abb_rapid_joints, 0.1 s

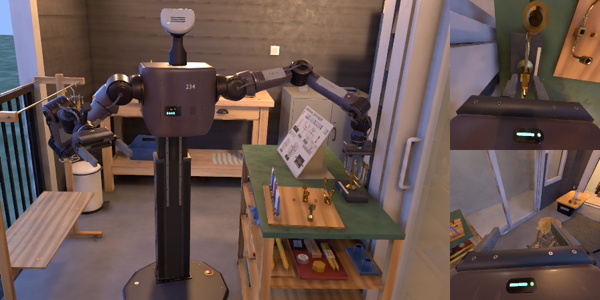R joints -8 44 36 130 -66 -3 -114, 493 -265 325, 77 54 -34, 58 -81 3, 110. L joints 9 105 -47 65 -60 28 -129, 254 733 116, 0 0 -100, -25 -97 0, 32. Torso joints 763. Base. Camera 1600 -259 725, -90 27 -33, 28 96 4
T_ROB_R: MoveAbsJ [-8.2,43.7,35.6,129.9,-66.3,-3.3,-113.5], vmax, fine, tool0;
T_ROB_R: g_MoveTo 110.0;
T_ROB_L: MoveAbsJ [8.8,104.8,-46.8,65.5,-60.1,28.1,-128.7], vmax, fine, tool0;
T_ROB_L: g_MoveTo 31.7;
Set_torso [762.6];
Set_base [0.0,0.0,0.0];

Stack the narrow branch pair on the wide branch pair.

T_ROB_R: MoveAbsJ [-8.3,43.7,35.7,129.8,-66.3,-3.3,-113.5], vmax, fine, tool0;
T_ROB_L: MoveAbsJ [8.9,109.4,-45.2,67.0,-63.5,31.0,-129.9], vmax, fine, tool0;
Set_base [-0.1,0.1,0.0];
